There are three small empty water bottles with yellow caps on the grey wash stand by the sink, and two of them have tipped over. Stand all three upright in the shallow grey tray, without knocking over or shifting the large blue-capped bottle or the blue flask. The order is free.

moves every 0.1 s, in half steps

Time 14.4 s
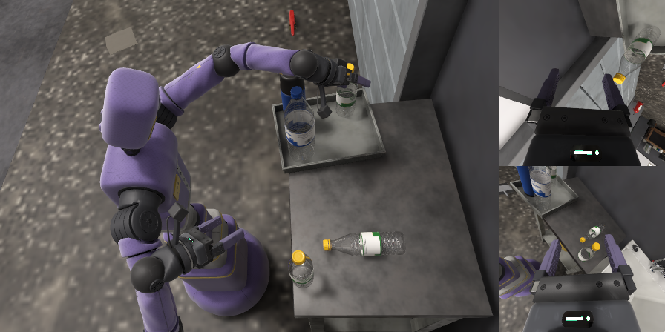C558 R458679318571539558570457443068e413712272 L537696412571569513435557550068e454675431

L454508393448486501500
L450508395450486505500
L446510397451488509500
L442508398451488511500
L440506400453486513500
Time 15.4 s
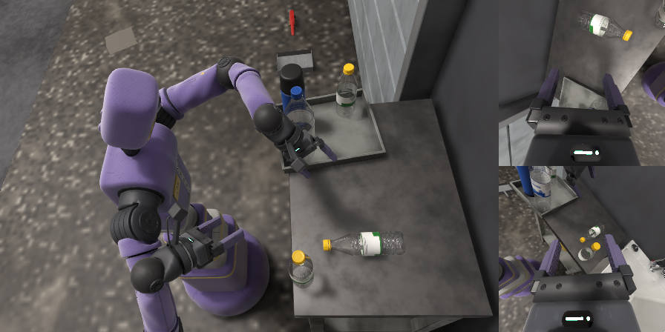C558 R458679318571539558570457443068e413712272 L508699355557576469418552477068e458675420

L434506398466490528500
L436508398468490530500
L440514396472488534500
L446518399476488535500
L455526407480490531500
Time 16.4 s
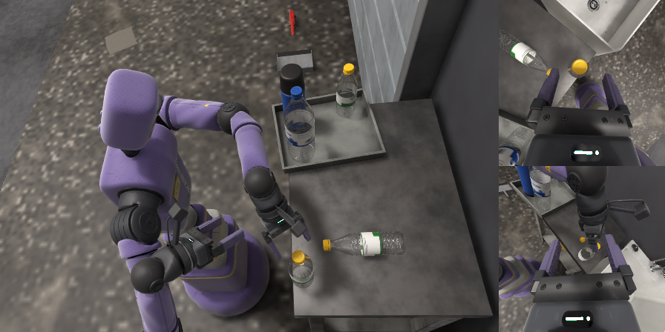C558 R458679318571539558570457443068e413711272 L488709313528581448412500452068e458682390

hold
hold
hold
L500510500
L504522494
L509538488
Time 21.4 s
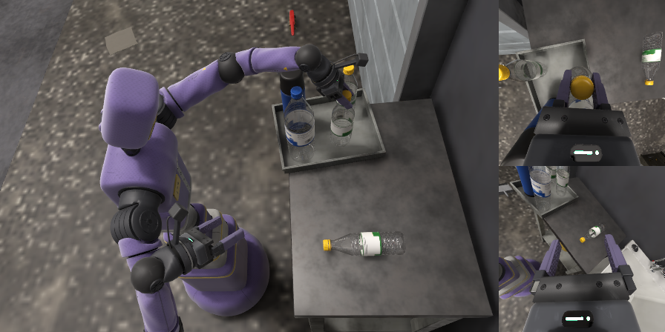C558 R458679318571539558570457443068e413712273 L535708414557581489481500402030e455684434

L498548600500468498500
L490550578500476498500
L487546553500482498500
L488534529500488500500
L491522512
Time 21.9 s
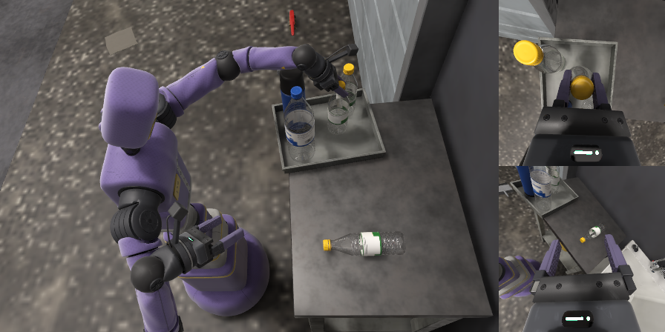C558 R458679318571539558570457443068e413712273 L534721432559581501502499400030e451690442

L494510504502498500500
hold
hold
hold
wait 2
L496500496
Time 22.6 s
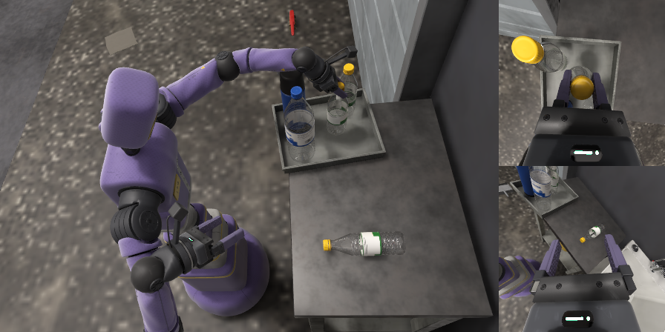C558 R458679318571539558570457443068e413712272 L534722433559581502503500400030e450690443

hold
hold
hold
L496500502
L496506500
L496510500
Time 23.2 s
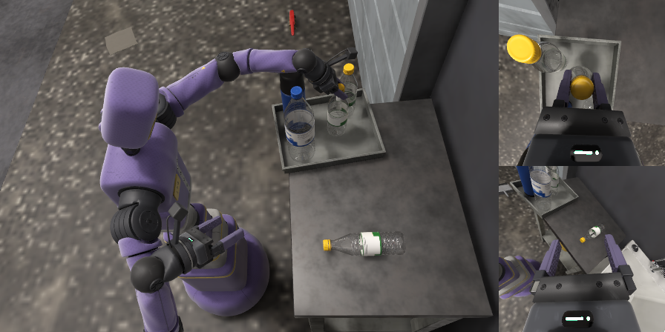C558 R458679318571539558570457443068e413712272 L534724432559581502503500400030e451691442

L496510500
L494508502
L496498502
hold
hold
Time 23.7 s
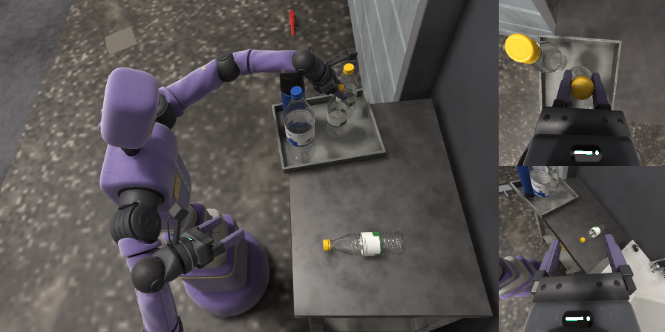C558 R459679318571539558570457443068e413712273 L534724432559581502503500400030e451691442

L496498500
hold
hold
L496498500500500500516
hold
hold
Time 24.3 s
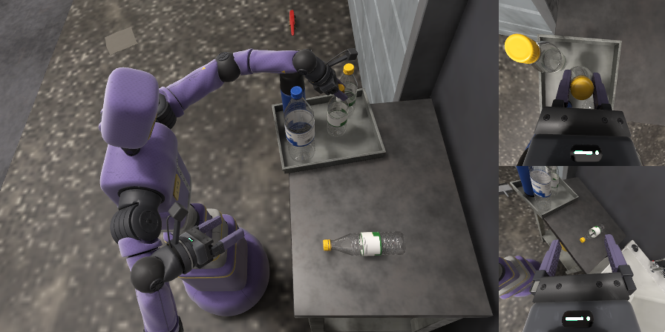C558 R458679318571539558570457443068e413712272 L534724432559581502503500400039e451691442

hold
hold
hold
L496500502
L496492502498500498522
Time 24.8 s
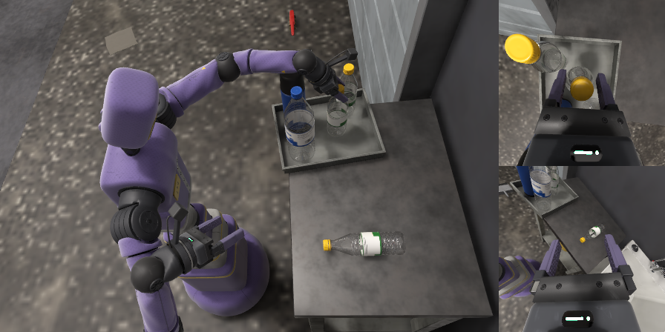C558 R458679318571539558570457443068e413712272 L534724432559581502503500400046e451691442

L496476500
L499454490
L501428474500502500500
L499418450500504500500
L493432417500504498500
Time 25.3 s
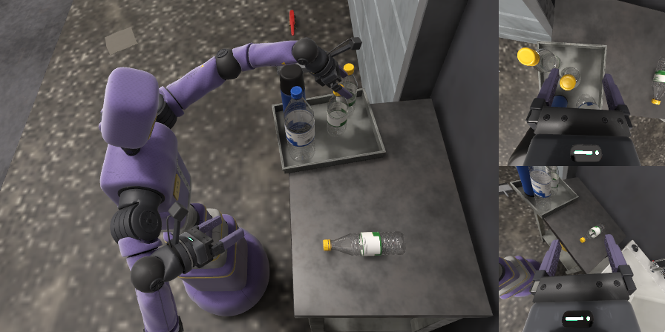C558 R458679318571539558570457443068e413712272 L535708424560580500501499400068e453685438

L486456395500504498500
L478484387500506498500
L471504386500506498500
L466516388500504498500
L462522390498504498500
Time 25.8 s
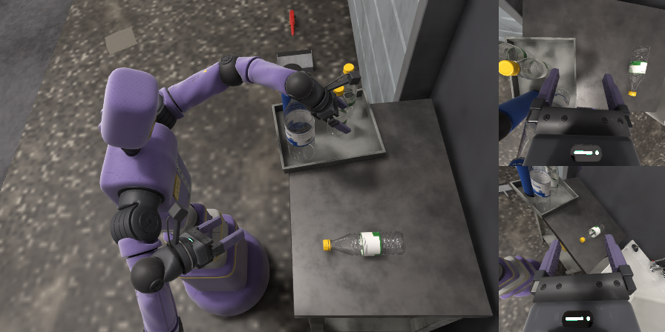C558 R458679318571539558570457443068e413712272 L529706393561579498497500400068e456682429

L460526390498504498500
L458528391498504498500
L456528393
L454528395500502498500
L454528395500500496500
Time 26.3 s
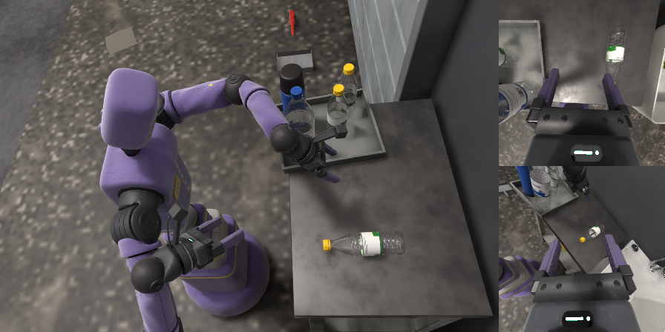C558 R458679318571539558570457443068e413712272 L518714362563577497495500400068e460684415

L454528395498500496500
L454528395
L457528403498500498500
L463526414
L470522432
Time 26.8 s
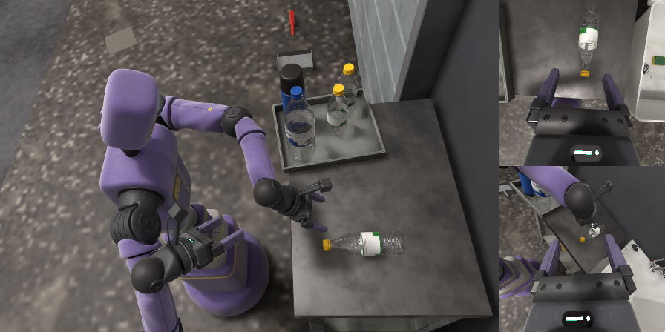C558 R458679318571539558570457443068e413711272 L507722334565576497495500400068e459688391

L480518459
L489512481
L494504496
hold
L498498502
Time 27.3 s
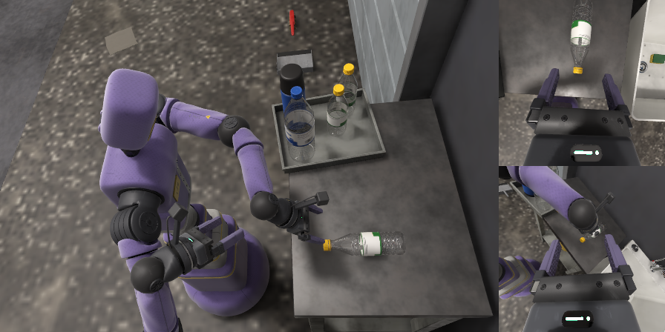C558 R458679318571539558570457443068e413711272 L506724330565576496495500400068e456689385

hold
hold
hold
hold
L498498508
hold
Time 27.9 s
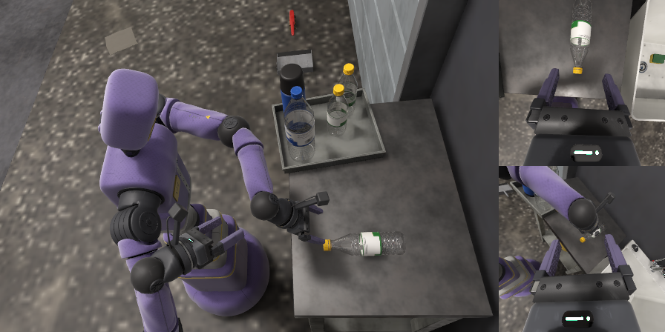C558 R458679318571539558570457443068e413711272 L506724330565576496495500400068e457689385

hold
hold
R498500502 L496500504
R498510502e500514500 L496510504e498508494
R498526504e500528500 L498526504e500524494
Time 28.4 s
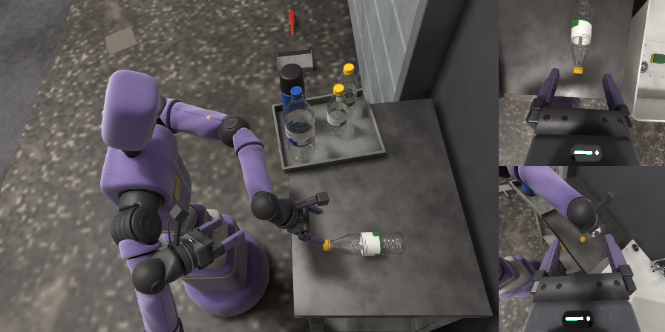C558 R458681318571539558570457443068e413713272 L506727330565576496495500400068e457690385

R498538504e502540500 L498538504e502540494
R498548502e504552502 L498548504e504550496
R498554502e504558504 L498554504e504552496
R498548504e504552502 L496550504e504550496
R498540504e504542500 L496540504e504546496
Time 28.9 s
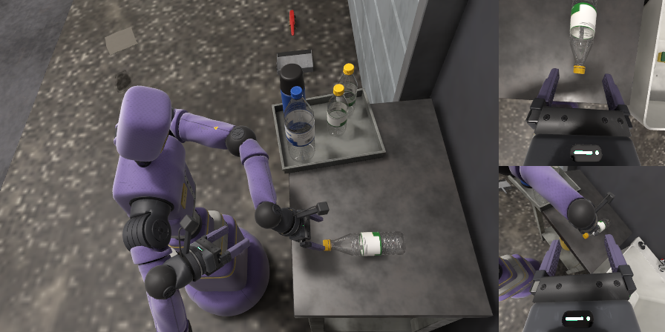C558 R459695318571539558570457443068e413726273 L506740330565576496495500400068e458702386

R496536502e504540498 L498536504e504542496
R496540502e506544500 L498540504e504546494
R498542504e506546500 L496542504e504548496
R498540504e504544500 L496540504e504546496
R496534502e504538498 L498534504e504540494
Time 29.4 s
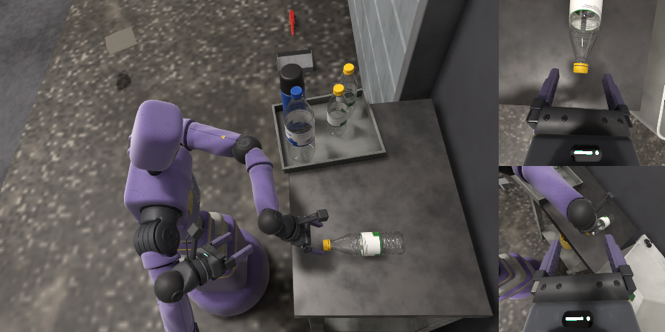C558 R459706318571539558570457443068e414738273 L506752330565576496495500400068e460714387

R496524502e504526494 L498522502e504534494
R496510504e502512494 L496508502e502522494
hold
hold
hold
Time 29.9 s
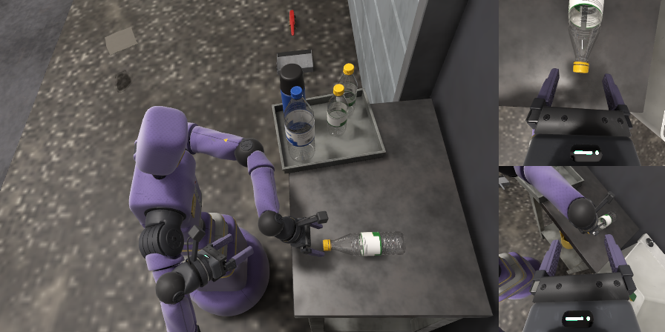C558 R458708318571539558570457443068e415741272 L506754330565576496495500400068e461719387

R498500502
hold
L502508502
L508520502
L514534503500498500500
L520546501
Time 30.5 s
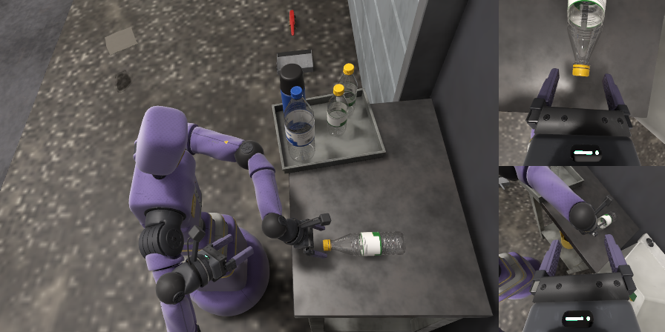C558 R458709318571539558570457443068e415741272 L508758330565576497496500400068e461721386

L522546501
L518540501500500498500
L512530503
L506518502
L500506504500500500500
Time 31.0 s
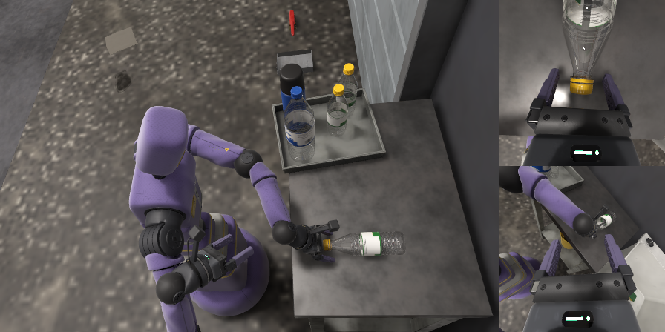C558 R458709318571539558570457443068e415741272 L513768330565576497496500400068e459727382

L498502504
hold
L496498504500500500460
L496498504500500500460
L496498504500500500460
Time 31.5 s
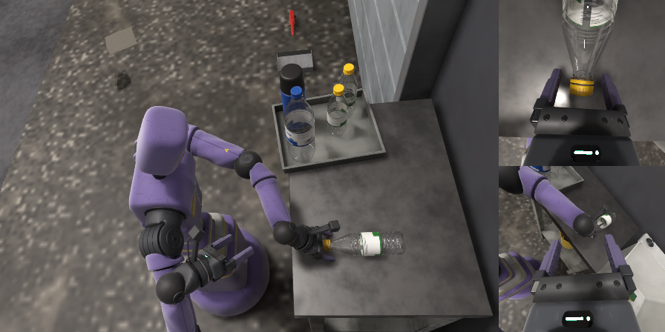C558 R458709318571539558570457443068e415741272 L514769330565576498496500400055e459727382

L496498504500500500460
L496498504498500500460
hold
L498498504500500500500
hold
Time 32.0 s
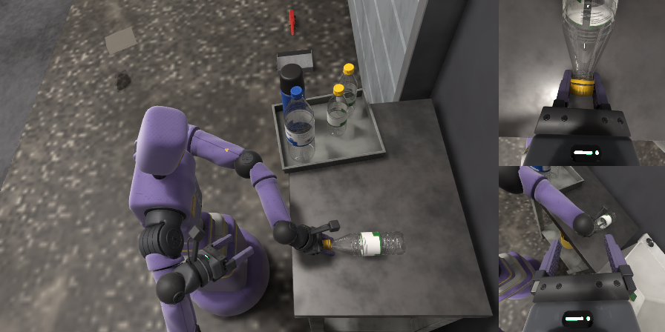C558 R458709318571539558570457443068e415741272 L514769330565576498496500400030e459727382

hold
L496486506504504498500
L497470510508506498500
L505448524518512499500
L508432539528522500500
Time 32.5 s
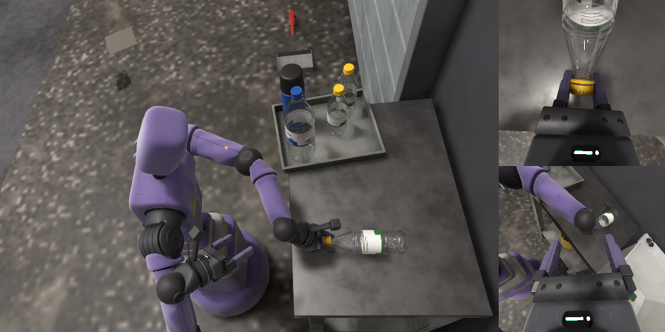C558 R458709318571539558570457443068e415741272 L514763332565576500491508401030e460723384

L509426549536528500500
L509428557542532500500
L505432560546536501500
L502438562550538503500
L500446562552538505500
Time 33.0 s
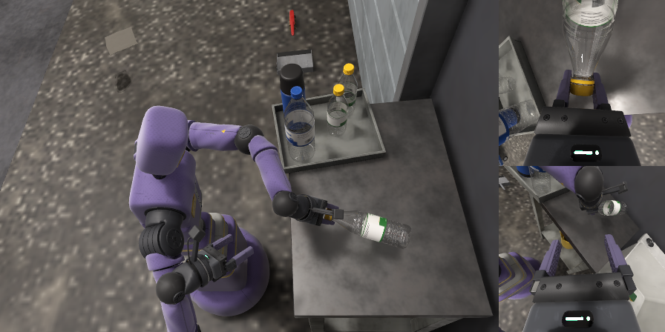C558 R458709318571539558570457443068e415741272 L516744346565575510460545420030e462710394

L500450562552536507500
L498452562553536511500
L496454562553536513500
L498454564551536513500
L500454566551536515500
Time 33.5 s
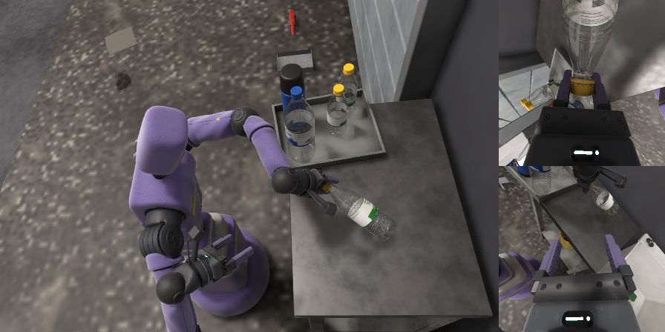C558 R458709318571539558570457443068e415741272 L517731363563574524433567469030e461701402

L500454568551534517500
L502452570551532519500
L508450571549530521500
L512450573549530523500
L514450577547528523500
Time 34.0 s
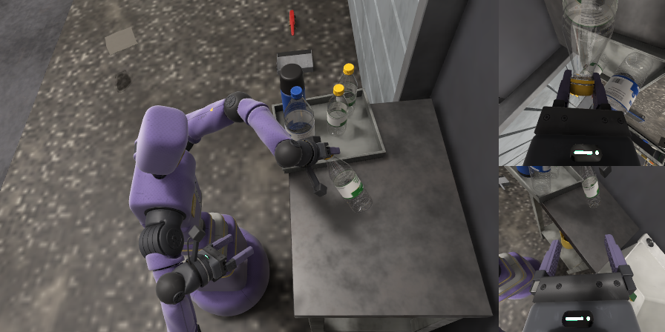C558 R458709318571539558570457443068e415741272 L519718382558571540419553523030e458693408

L519450579543526524500
L525454582541524526500
L529458582539522524500
L531470580535520522500
L532488576531518522500
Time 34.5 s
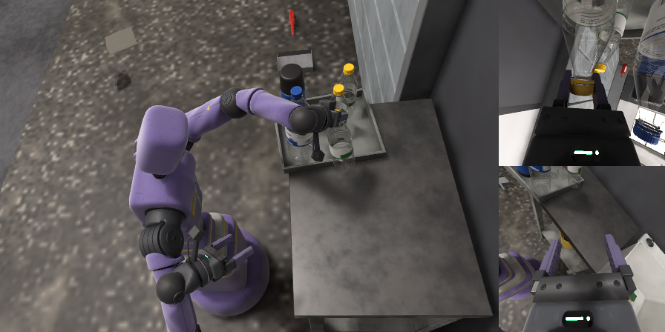C558 R458709318571539558570457443068e415741272 L526707403551568553419518556030e457691409

L528514566525514517500
L523534551517508513500
L514546533510504509500
L507548518
L499542510502502500500
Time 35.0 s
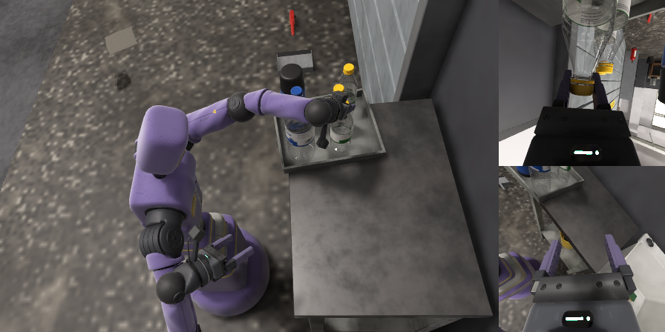C558 R458709318571539558570457443068e415741272 L533716415547565559422500563030e460697410

L496534506
L496524504
L496514504
L494506502
hold
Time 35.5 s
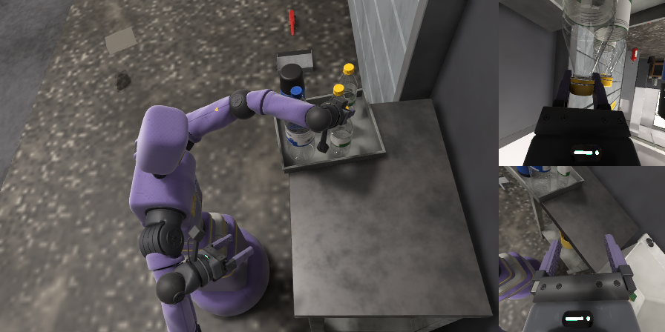C558 R458709318571539558570457443068e415741272 L533722415548565559423499563030e460699413

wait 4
L494500502
hold
hold
hold
L494504504
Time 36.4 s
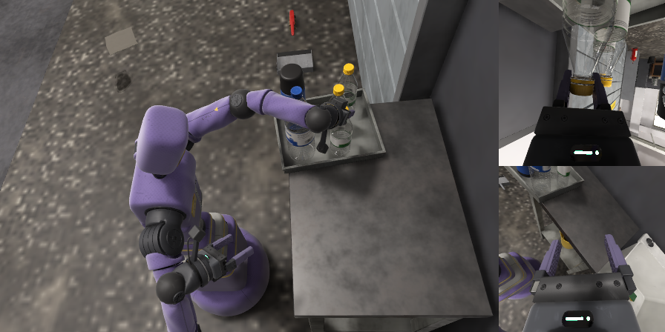C558 R458709318571539558570457443068e415741272 L533722415548565559423500563030e460698414

L494510502
L496512502
L496510504
L496500502
L498500504
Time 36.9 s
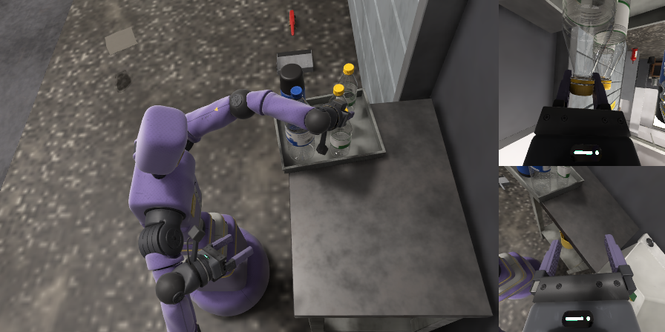C558 R458709318571539558570457443068e415741272 L533723415548565559423500563030e461699414

hold
hold
hold
hold
L496500502500500500516
hold
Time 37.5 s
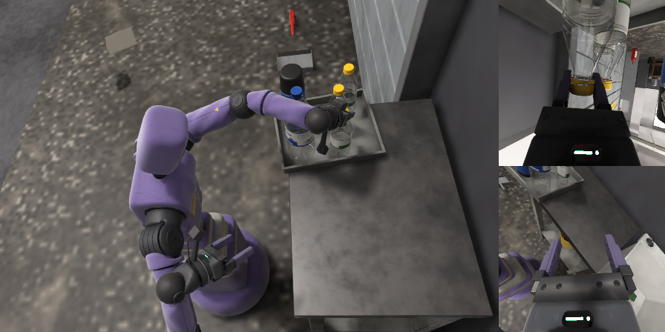C558 R458709318571539558570457443068e415741272 L533723415548565559423499563039e461699414

L494500504
hold
L496498504500500500522
L494492502
L492482498
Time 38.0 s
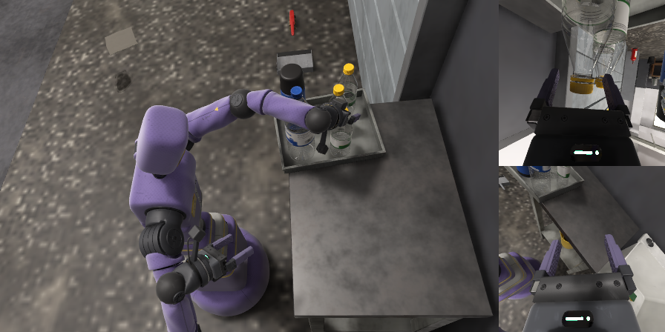C558 R458709318571539558570457443068e415741272 L533722415548565559423499563068e461699414

L487462489
L479442479
L470438458500502500500
L460446434498508500500
L453462417498516502500
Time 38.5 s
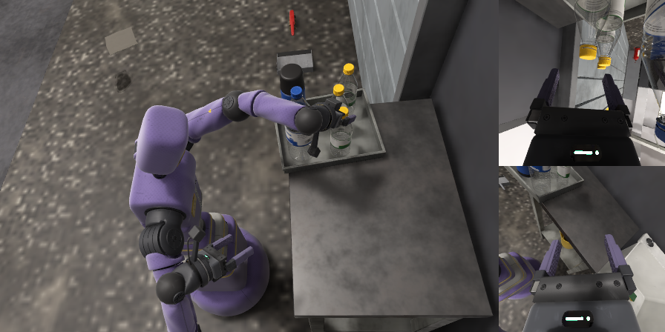C558 R458709318571539558570457443068e415741272 L526708402550566556426500567068e458692407

L451478411496522502500
L455488413496522504500
L460490422498520504500
L467492442498514502500
L478494465498508502500
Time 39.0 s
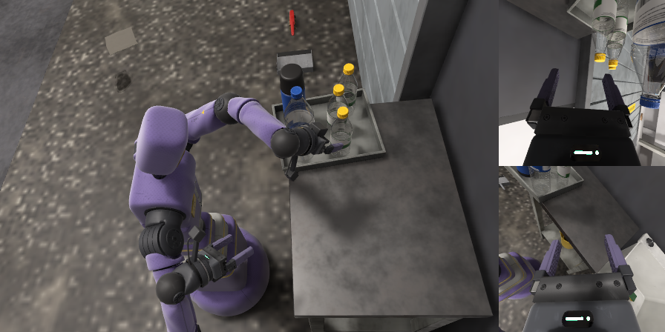C558 R458709318571539558570457443068e415741272 L516704381557568546438500579068e454687402

L487496483
hold
L496500502
hold
hold
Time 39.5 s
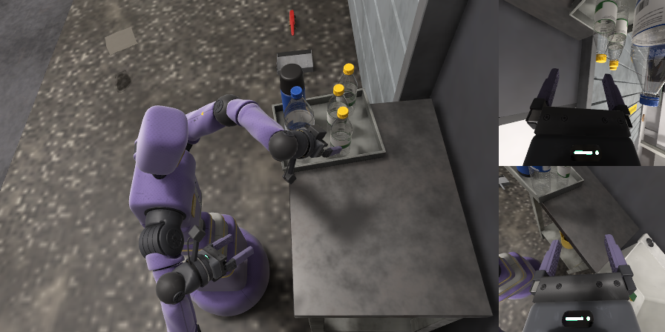C558 R458709318571539558570457443068e415741272 L516704380557569545439499579068e454687400

hold
hold
hold
hold
hold
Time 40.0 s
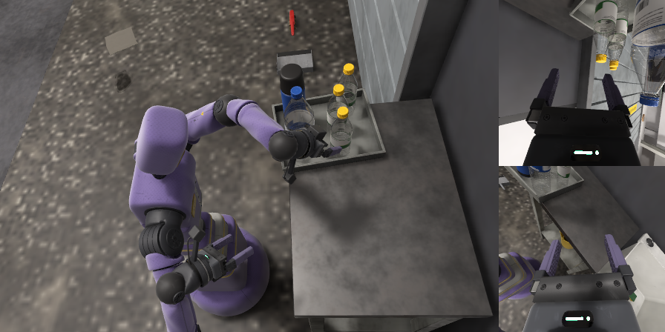C558 R458709318571539558570457443068e415741272 L516704379557569545439499579068e454687400

done
